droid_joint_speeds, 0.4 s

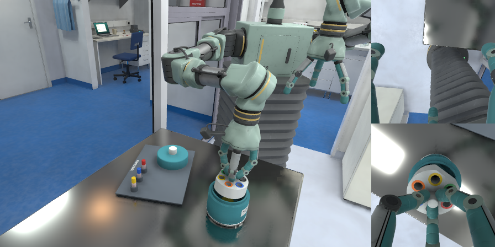R joints 83 40 -78 77 -141 118 25, 594 -302 130, 4 -6 -100, -88 47 -6, 10, tips 0 -14 146, 12 5 146, -11 5 146. L joints 110 6 -85 87 -112 121 -48, 451 -43 308, 0 0 -100, 0 -100 0, 142, tips 0 82 147, 71 -41 147, -71 -41 147. Torso joints 424. Base. Camera 1069 -500 517, -88 13 -45, 12 99 5

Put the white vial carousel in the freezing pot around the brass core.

[-0.06, 0.04, 0.10, -0.07, 0.12, -0.06, -0.07, 1.00, 0.000, 0.000, 0.000, 0.000, 0.000, 0.000, 0.000, 0.000, 0.000, 0.00, 0.00, 0.00, 0.00, 0.00, 0.00, 0.00, 0.00, 0.000, 0.000, 0.000, 0.000, 0.000, 0.000, 0.000, 0.000, 0.000, 0.000, 0.000, 0.000, 0.000]
